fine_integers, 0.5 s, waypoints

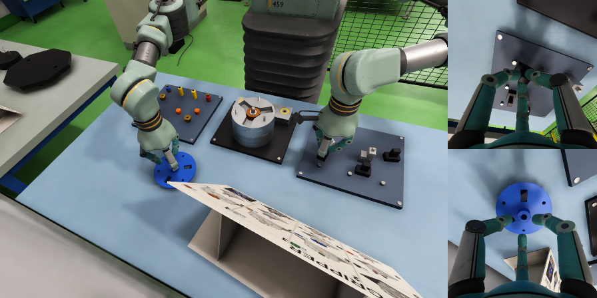R 678 -175 62, 0 0 -100, -49 87 0, 39, tips 0 -28 147, 24 14 147, -24 14 147. L 498 217 63, 0 0 -100, -67 -75 0, 9, tips 0 14 146, 10 -5 145, -11 -7 146. Base. Camera 937 171 590, -52 -32 -79, -41 91 -10
67806,-17516,6178,7970,-30371,34,3942,0,-2823,14658,2385,1359,14683,-2386,1360,14683,49771,21748,6346,29333,-11212,-2,933,0,1380,14579,966,-548,14504,-1114,-687,14589,0,0,0

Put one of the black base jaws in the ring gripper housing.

67823,-17579,6153,7930,-30390,32,3994,0,-2815,14661,2401,1408,14692,-2401,1409,14692,49287,10578,13346,29853,-9704,-7,0,0,326,14029,-246,156,13700,185,221,13687,29,37,-2
